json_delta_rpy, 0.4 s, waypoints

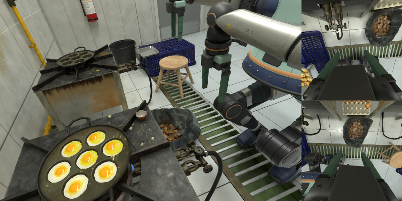R 383 -284 753, 4 -2 -100, -6 -100 2, 62. L 406 28 649, 0 0 -100, 0 -100 0, 80. Camera 715 425 987, -19 -78 -59, -94 32 -13

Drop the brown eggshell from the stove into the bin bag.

{"right": {"position": {"x": 60.0, "y": 67.5, "z": -26.4}, "rotation": {"roll": -1.1, "pitch": -7.2, "yaw": -9.2}}, "left": {"position": {"x": -8.1, "y": 81.7, "z": 14.2}, "rotation": {"roll": 0.1, "pitch": 0.1, "yaw": 0.0}}}
